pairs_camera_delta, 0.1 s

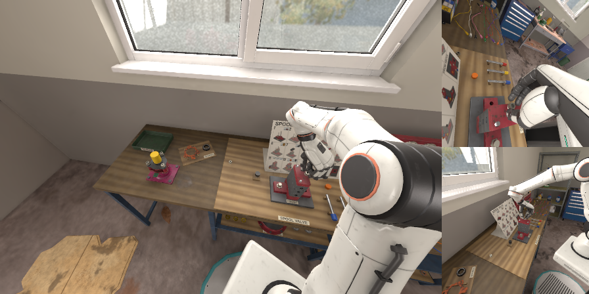R 411 113 693, 0 68 73, 71 52 -48, 18, tips 22 47 177, 34 86 178, 9 86 177, -14 57 93, -30 55 84. Base. Camera 807, 0 -68 -73

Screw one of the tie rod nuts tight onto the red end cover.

position x=-1 y=+0 z=-1 rotation rx=-0.1 ry=-18.8 rz=-20.7 grip=+1 thumb thumb_x=+0 thumb_y=-1 thumb_z=+1 index index_x=+0 index_y=+0 index_z=+1 middle middle_x=+0 middle_y=+0 middle_z=+0 ring ring_x=+0 ring_y=+0 ring_z=+0 little little_x=+0 little_y=+0 little_z=+0 | base forward=+0 left=+0 turn_left=+0.0
